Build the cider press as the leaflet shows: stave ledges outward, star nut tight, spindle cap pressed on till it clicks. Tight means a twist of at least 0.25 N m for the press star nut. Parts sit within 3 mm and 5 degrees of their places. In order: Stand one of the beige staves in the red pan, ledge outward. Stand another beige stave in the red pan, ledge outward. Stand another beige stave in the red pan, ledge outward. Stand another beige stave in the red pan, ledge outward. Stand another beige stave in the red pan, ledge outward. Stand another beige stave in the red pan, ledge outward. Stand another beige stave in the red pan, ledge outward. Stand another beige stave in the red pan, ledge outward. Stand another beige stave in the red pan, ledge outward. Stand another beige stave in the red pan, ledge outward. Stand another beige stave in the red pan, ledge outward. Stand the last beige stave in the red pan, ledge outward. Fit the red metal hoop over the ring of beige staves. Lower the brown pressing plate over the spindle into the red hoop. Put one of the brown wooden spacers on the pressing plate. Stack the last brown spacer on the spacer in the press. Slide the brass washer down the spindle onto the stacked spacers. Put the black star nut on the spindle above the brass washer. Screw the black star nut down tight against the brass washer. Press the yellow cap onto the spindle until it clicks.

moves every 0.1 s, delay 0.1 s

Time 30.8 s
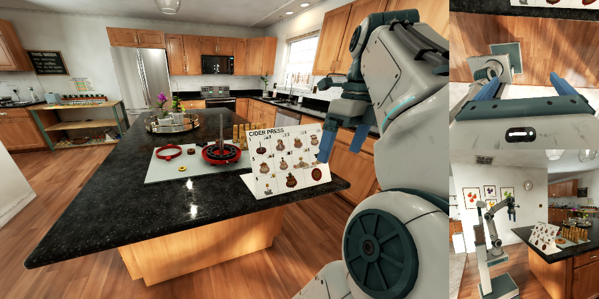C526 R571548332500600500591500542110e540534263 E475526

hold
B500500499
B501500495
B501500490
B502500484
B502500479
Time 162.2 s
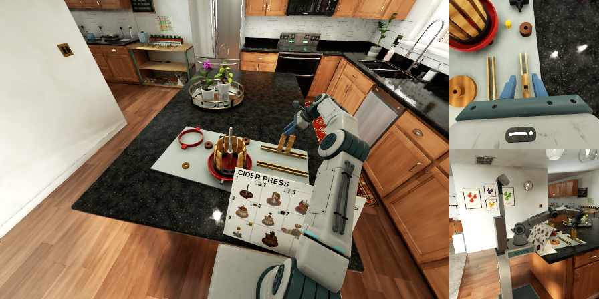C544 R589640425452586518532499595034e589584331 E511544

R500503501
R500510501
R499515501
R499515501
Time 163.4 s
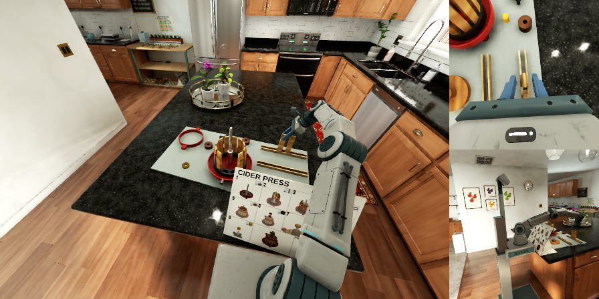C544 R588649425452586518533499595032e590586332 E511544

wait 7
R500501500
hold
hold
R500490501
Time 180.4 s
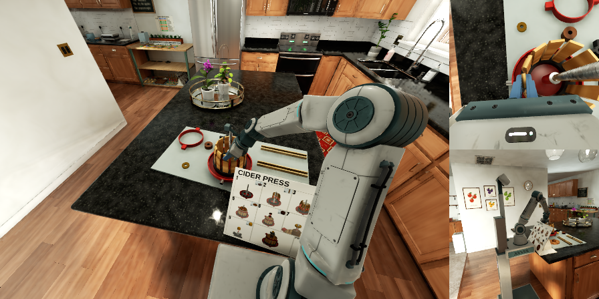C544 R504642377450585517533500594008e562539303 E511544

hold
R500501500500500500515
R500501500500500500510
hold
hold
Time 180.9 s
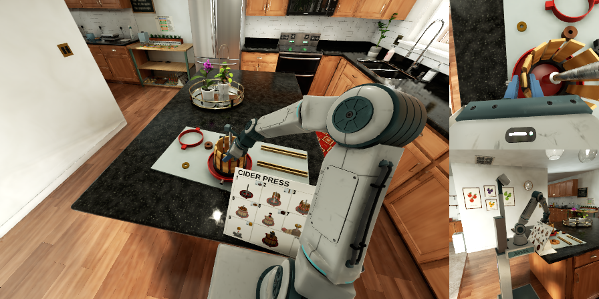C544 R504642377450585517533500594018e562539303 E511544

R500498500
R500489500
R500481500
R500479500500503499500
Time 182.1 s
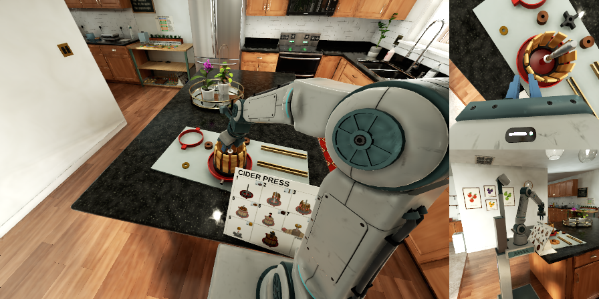C544 R506614367478594528579500561018e544526270 E511544

R515458468495515497500
R511466475497509498500
R508476484498504499500
R504489492
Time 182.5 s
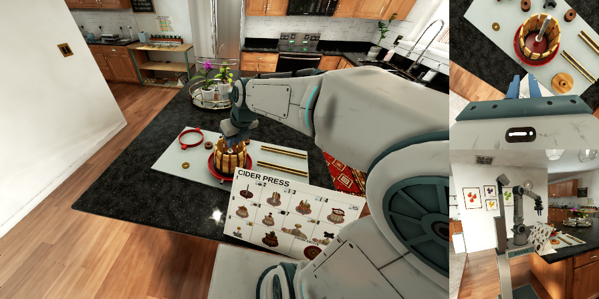C544 R511598354487596527590500544018e542524256 E511544

R501497498
hold
hold
hold
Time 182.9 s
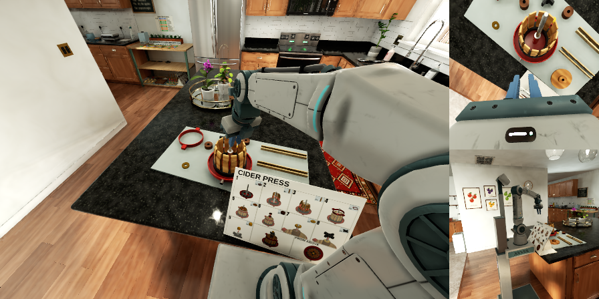C544 R512596353487596526590500544018e542524255 E511544

B499500505
B498500512
B496500522
B495500530
R499500499 B494500538
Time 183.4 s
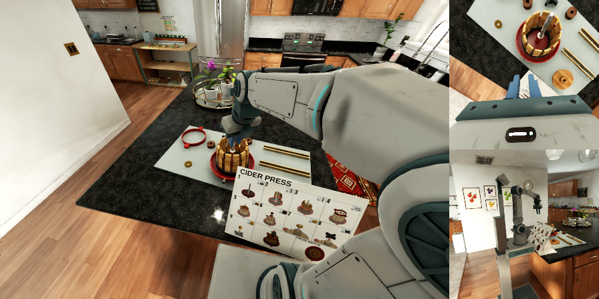C544 R512596353487596526590500544018e542524254 E511544

B493500545
B491500552
B490499559
B489499565
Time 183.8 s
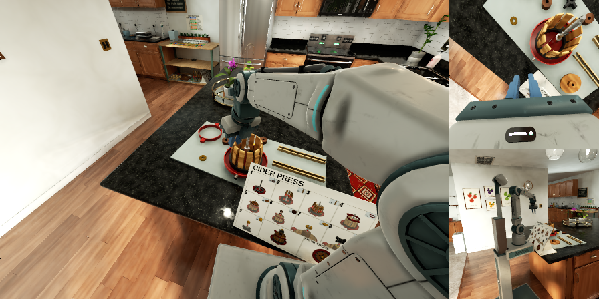C544 R511596353487596526590500544018e542524254 E511544

R499500500 B488499570
B487499573
B487499578
B487499581
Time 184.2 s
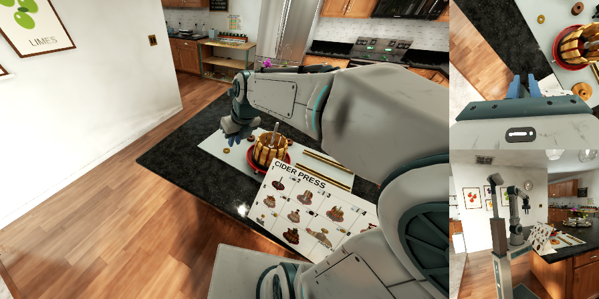C544 R511596353487596526590500544018e542524254 E511544

B486499583
B485499584
B485499586
B486499586
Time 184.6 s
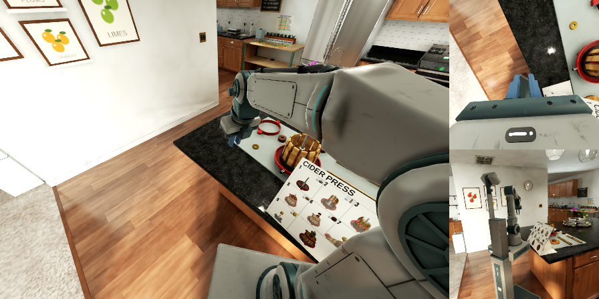C544 R511596353487596526590500544018e542524254 E511544

B486499584
B486499582
B486499579
B487499576
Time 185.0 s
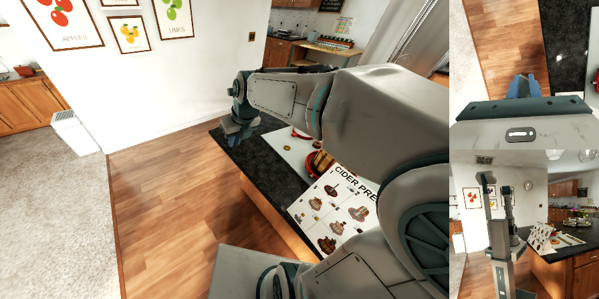C544 R511596353488596526590500544018e543524255 E511544

B488499571
B489499566
B490499560
B491499553
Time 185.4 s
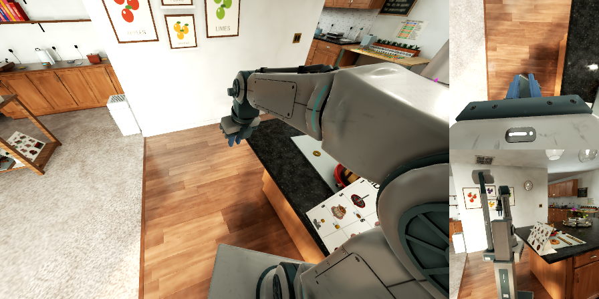C544 R511596353488596526590500544018e543524255 E511544

R501500500 B492499546
B493499538
B495499531
R501500501 B496499523
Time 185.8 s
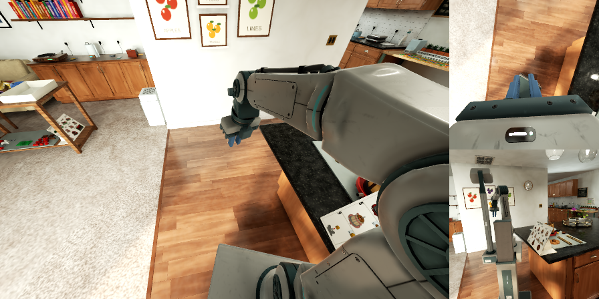C544 R511596353488596526590500544018e542524255 E511544

R501500501 B497499515
B499499507
R501499500 B504499506
R501500501 B513499514
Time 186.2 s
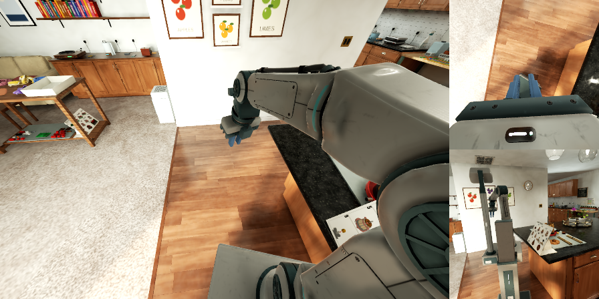C544 R512596353488596526590500544018e543524256 E511544

B524500528
B534501544
R499501501 B543502556
B550503564
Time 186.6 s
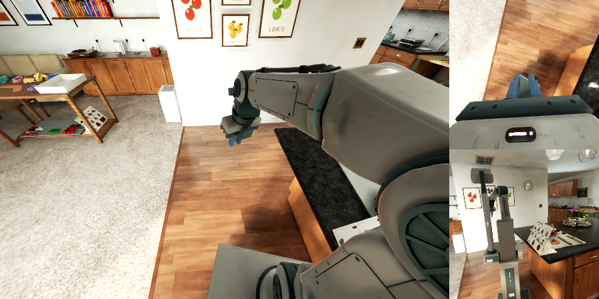C544 R512596353487596526590500544018e543524258 E511544

R499500501 B557504572
B562505577
B565505580
B566505580
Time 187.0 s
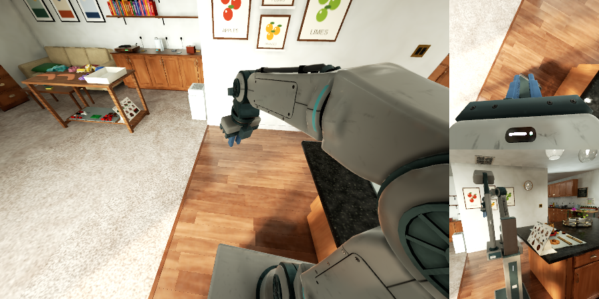C544 R511596353487596526590500544018e542524258 E511544

B566505579
B563505576
B559505571
B553504563
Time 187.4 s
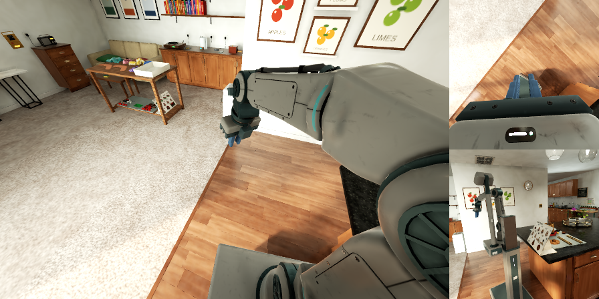C544 R511596353487596525590500544018e542524255 E511544

B546503552
B537503541
B527502531
B516502517
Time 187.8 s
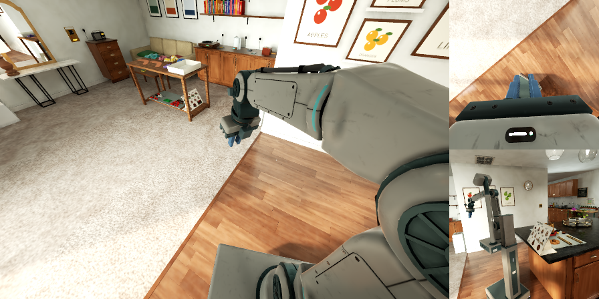C544 R511596353487596525590500544018e542524254 E511544

R501499499 B507501504
R502499499 B502501496
R501500499 B501501491
B502501486
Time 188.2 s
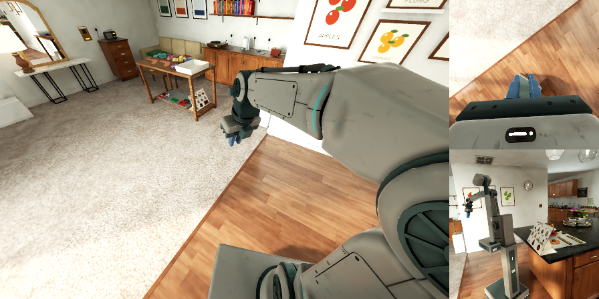C544 R512596353487596526590500544018e543524255 E511544

B504501480
B506501474
R501500500 B507501467
B508501461
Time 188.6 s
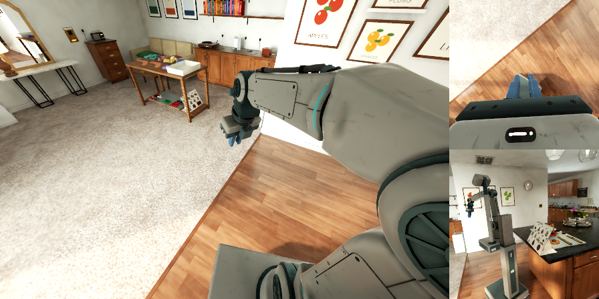C544 R512596353487596526590500544018e543524255 E511544

R501500500 B509501456
B510501450
R501500501500501500500 B511501444
B512501439
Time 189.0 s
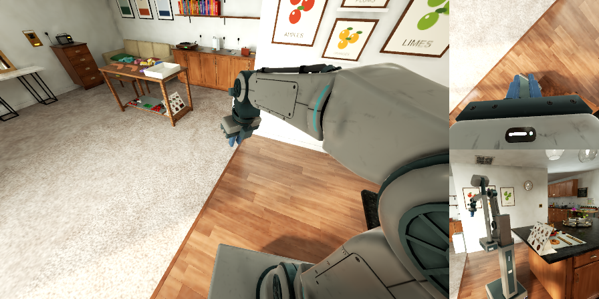C544 R512596353488596526590500544018e543524255 E511544

B513500434
B514500429
B515500425
B516500421
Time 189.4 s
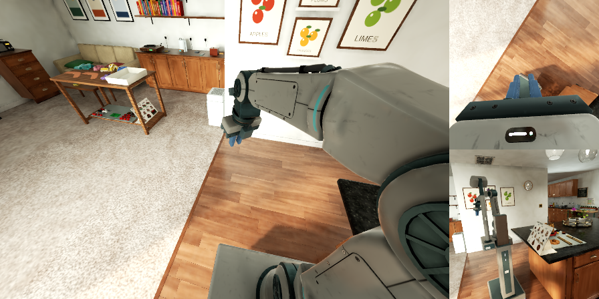C544 R512596353488596526590500543018e543524256 E511544

B516500416
R501500500 B517499413
B518499410
B518499408
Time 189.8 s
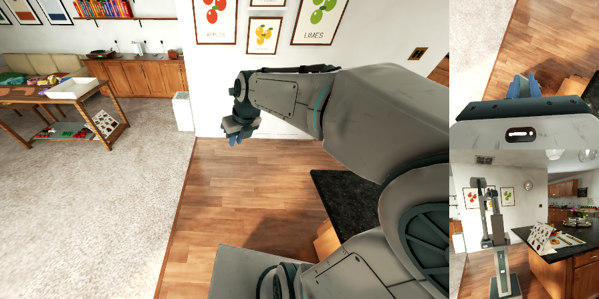C544 R512596353488596526590500543018e543524256 E511544

B518499406
B519499406
B520499405
B519499403
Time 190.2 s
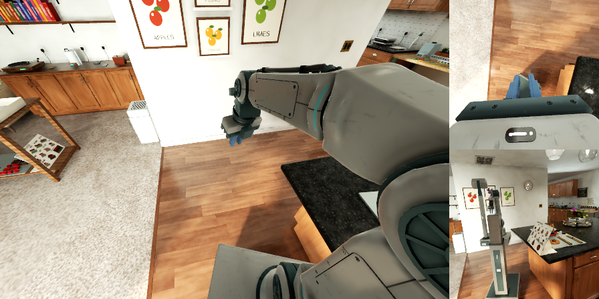C544 R512596353488596526590500543018e543524255 E511544

B519498402
B519498403
B519498406
B519498407
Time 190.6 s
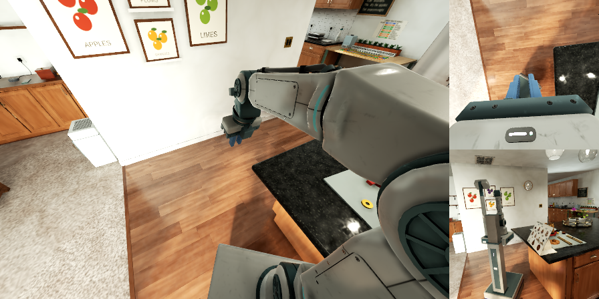C544 R512596353488596526590500543018e543524256 E511544

B519498409
B518498411
B517498415
B517498418
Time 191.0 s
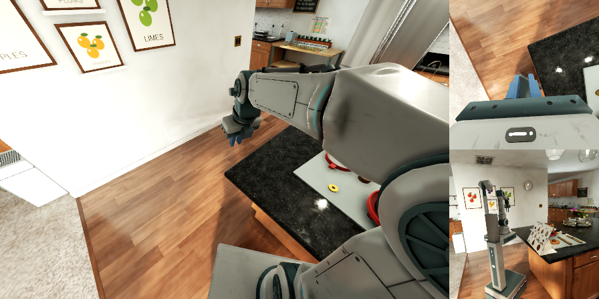C544 R512596353488596526590500543018e543524256 E511544

B516499422
B516499425
B515499429
B514499433
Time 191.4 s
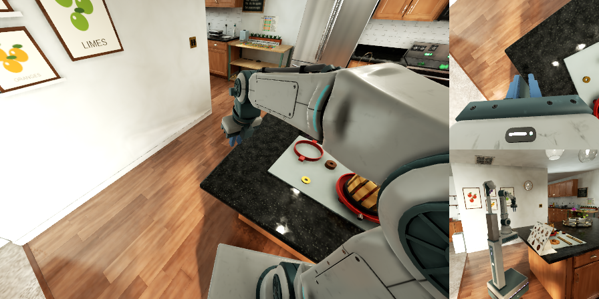C544 R512596353488596526590500543018e543524255 E511544

B512499439
B512499444
B511499449
R499500500 B510499454
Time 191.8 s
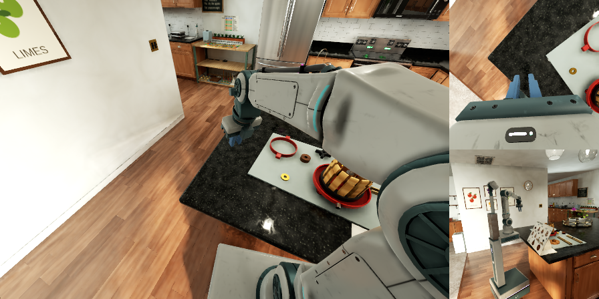C544 R512596353488596526590500543018e543524256 E511544

B508499460
B507499466
B506499472
B505499478
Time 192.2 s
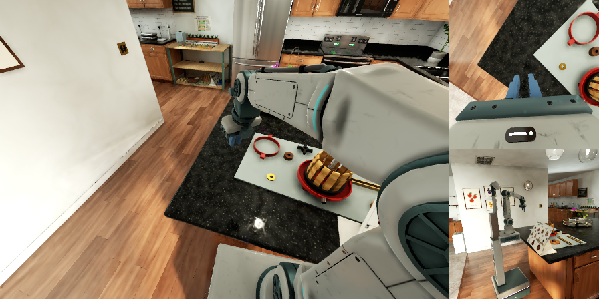C544 R512596353488596526590500543018e543524255 E511544

B504499484
R499500499 B502499490
hold
R500500499500499500500
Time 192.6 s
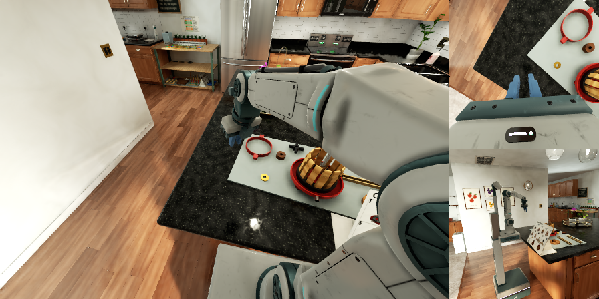C544 R512596353488596526590500543018e542524255 E511544

R500499500
hold
hold
hold
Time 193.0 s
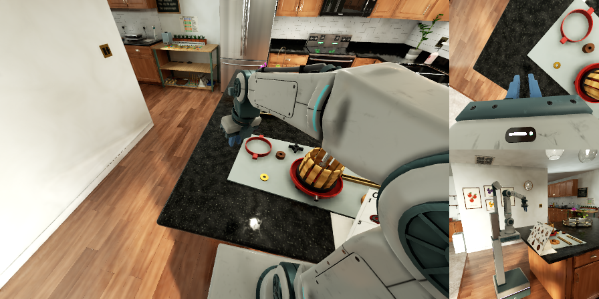C544 R512596353487596526590500544018e542524255 E511544

B500500500 E495499
E474498
E442496
E409494
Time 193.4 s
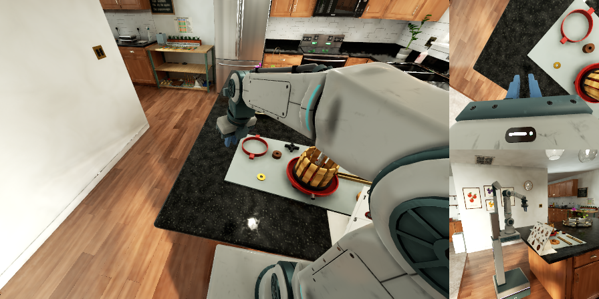C544 R500596353485596524585500552018e540524258 E506544

E386492
E380491
E392492
E421494
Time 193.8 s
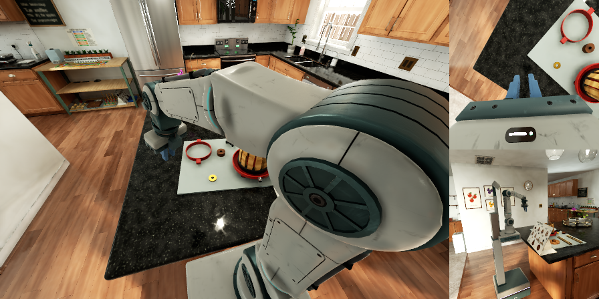C542 R436597334475596513547500588018e519525273 E475541

hold
hold
hold
hold
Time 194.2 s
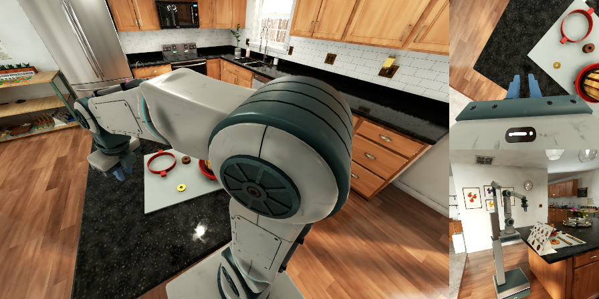C541 R426597327474596511538500593018e514525274 E469541

hold
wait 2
R498509513500501500522
R496519527500502500500
R493531541499504499500
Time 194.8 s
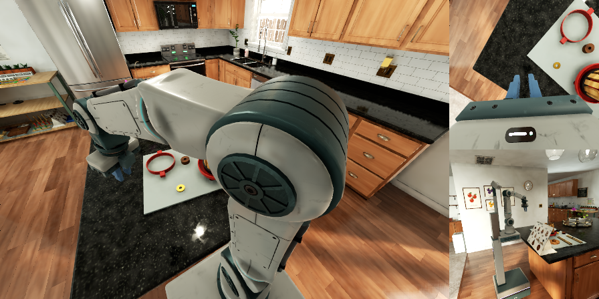C541 R425600330474596511538500592032e511526279 E469541

R492538549499507498500
R492542552499511497500
R492544551499513497500
R492545550499516497500
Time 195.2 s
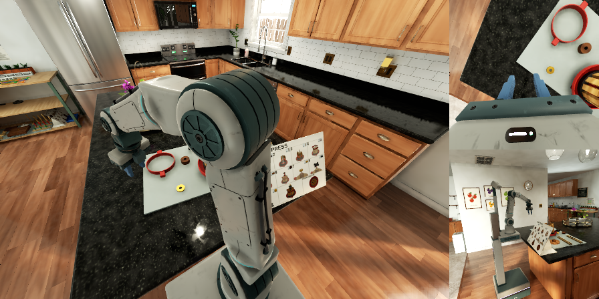C541 R421618353480597512551500586040e499530297 E469541

R492545549498518497500
R492546548497519497500
R492548548497520496500
R492549547497521496500
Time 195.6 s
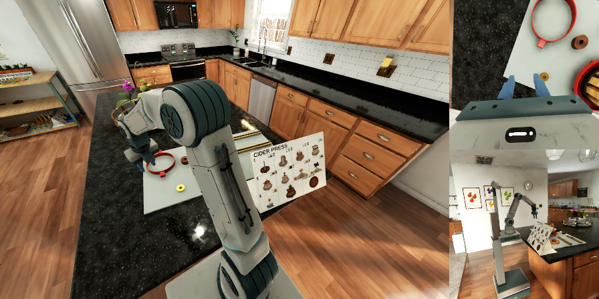C541 R418636372487598512570501571040e484541316 E469541

R492550545497521497500
R493550541496521497500
R494548536496519498500
R495541525498514499500
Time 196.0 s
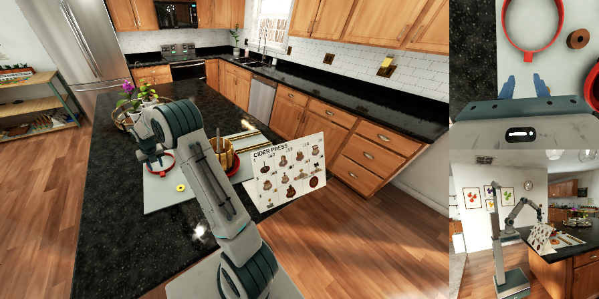C541 R415657390496600508588500547040e471559332 E469541

R497531514499508500500
R499516505500504500500
hold
hold
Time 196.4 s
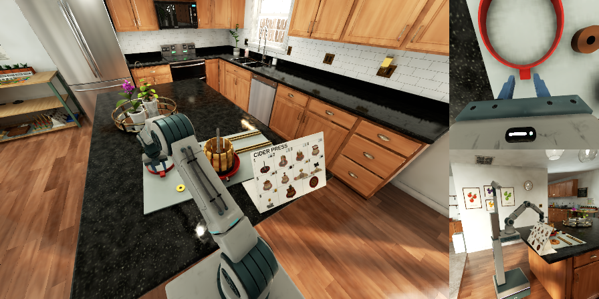C541 R414668396497600507593500537040e468566336 E469541

hold
R501509501
R501517502501499500500
R501520502
